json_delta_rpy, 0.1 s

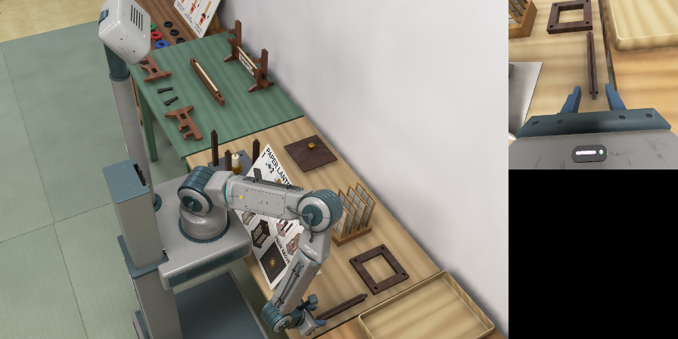R 280 -373 50, 72 1 -69, 1 -100 -1, 46. Base. Camera -248 -878 1498, 32 59 -74, 89 -46 2

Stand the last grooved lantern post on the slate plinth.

{"arm": {"position": {"x": 4.0, "y": 0.3, "z": -7.5}}}
